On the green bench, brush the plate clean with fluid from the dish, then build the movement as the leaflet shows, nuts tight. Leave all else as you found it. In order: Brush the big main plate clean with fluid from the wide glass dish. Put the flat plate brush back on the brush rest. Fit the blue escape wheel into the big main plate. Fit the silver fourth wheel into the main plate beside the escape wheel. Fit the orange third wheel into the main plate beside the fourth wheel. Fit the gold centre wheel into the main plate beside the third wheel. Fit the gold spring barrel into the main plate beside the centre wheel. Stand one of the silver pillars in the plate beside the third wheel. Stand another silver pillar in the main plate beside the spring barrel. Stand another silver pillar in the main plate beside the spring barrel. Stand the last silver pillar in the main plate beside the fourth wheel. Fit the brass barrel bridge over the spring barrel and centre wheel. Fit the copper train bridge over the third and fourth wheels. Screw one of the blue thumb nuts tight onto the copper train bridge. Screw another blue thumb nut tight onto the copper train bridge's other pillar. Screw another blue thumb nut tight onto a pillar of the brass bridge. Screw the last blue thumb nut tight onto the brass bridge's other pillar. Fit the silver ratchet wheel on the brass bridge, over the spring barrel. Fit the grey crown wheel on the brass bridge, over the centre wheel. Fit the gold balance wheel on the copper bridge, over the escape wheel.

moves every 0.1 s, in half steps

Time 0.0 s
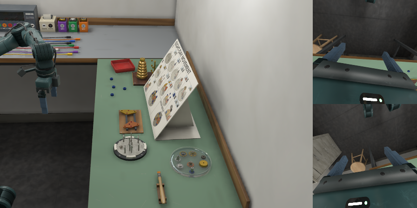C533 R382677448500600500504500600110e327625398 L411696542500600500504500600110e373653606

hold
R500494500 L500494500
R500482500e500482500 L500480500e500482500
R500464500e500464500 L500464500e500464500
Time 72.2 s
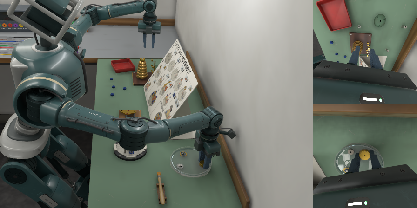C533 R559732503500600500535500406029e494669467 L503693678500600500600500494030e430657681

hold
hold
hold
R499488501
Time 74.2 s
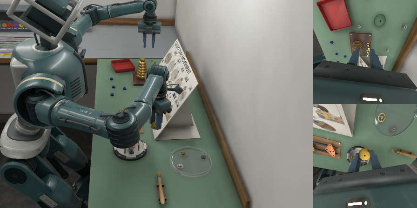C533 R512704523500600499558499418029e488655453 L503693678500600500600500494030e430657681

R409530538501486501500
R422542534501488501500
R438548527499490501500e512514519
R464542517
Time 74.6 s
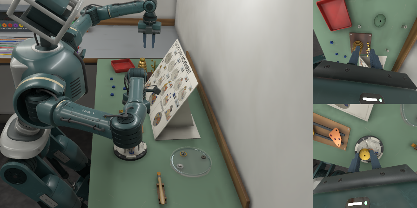C533 R492713532500600499566499425029e490658457 L503693678500600500600500494030e430657681

R486530508500498500500
R496518501
hold
hold
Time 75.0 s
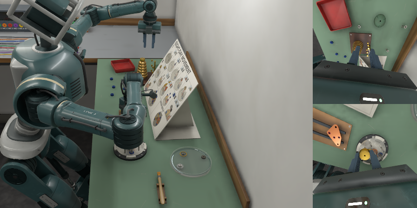C533 R490717532500600499567499425029e491660458 L503693678500600500600500494030e430658681

R500500500
hold
hold
hold
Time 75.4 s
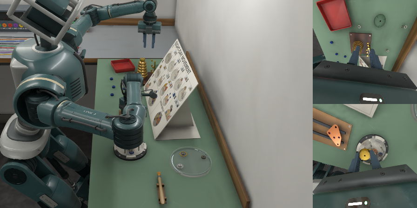C533 R490717532500600499567499425029e491660458 L503693678500600500600500494030e430658681

R500502500
R497504500
R496506498
R496508498
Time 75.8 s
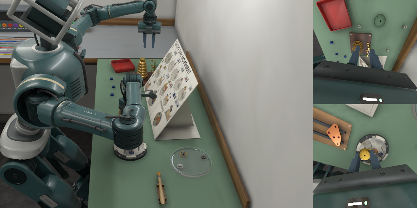C533 R490718532500600499567499425029e491660458 L503693678500600500600500494030e430658681

R497510497
R500510500
R501510501
R500510500
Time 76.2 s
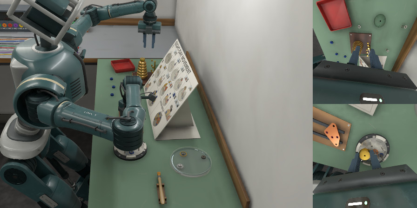C533 R490720532500600499567499425029e491662458 L503693678500600500600500494030e430658681

R500510500
R500510500
R501512501
R501512501
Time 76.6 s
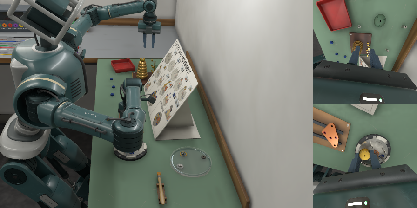C533 R490723532500600499567499425029e491663458 L503693678500600500600500494030e430658681

R500510500
R500510500
R500512500
R500510500
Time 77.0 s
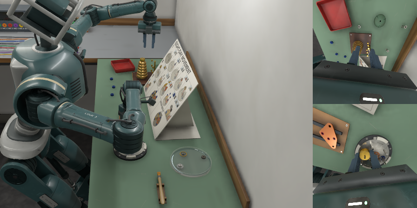C533 R490725532500600499567499425029e491664458 L503693678500600500600500494030e430658681

R500510500
R500510500
R500508500
R500504500
